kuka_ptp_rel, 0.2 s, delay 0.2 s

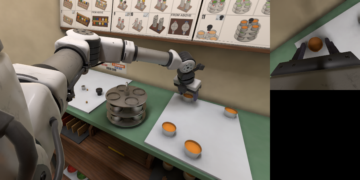R joints -39 97 100 90 101 53 -37, 906 -94 42, 49 -19 -85, -35 -94 1, 66. Torso joints 628. Camera 274 -114 364, 78 40 -48, 48 -88 5

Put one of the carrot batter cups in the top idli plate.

GRIP(40.5)
